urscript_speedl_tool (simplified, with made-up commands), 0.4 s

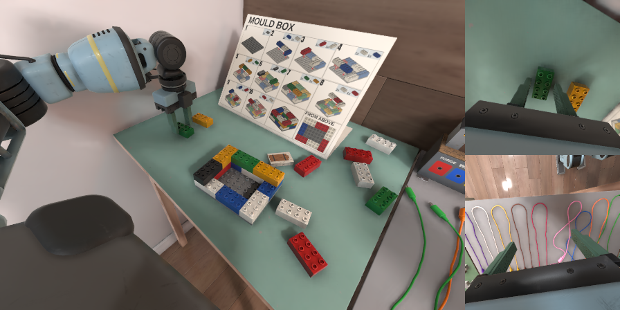R 465 222 -113, 1 100 -1, -82 1 57, 110. L -154 350 495, -1 100 -1, 56 1 83, 45. Base. Head 35 44. Camera 377, 0 69 72, 100 0 0

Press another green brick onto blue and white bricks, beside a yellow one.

right: speedl(in_tool([0.000, 0.000, 0.000, 0.00, 0.00, 0.00]), a=5)
right: rq_move(0)
left: speedl(in_tool([0.001, -0.001, 0.027, 0.00, 0.00, 0.00]), a=5)
left: rq_move(151)
set_base([0.000, 0.000, 0.000])
set_head([0.00, 0.00])
